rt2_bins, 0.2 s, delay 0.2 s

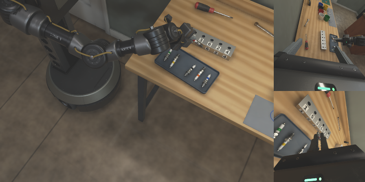R 707 78 127, 33 65 -69, 33 60 73, 9. L 509 346 357, 80 -20 -56, -16 -98 13, 110. Camera 863 -637 1081, -22 36 -91, 86 51 -1

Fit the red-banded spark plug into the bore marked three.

0 132 148 128 145 162 83 255 128 128 128 128 128 128 0
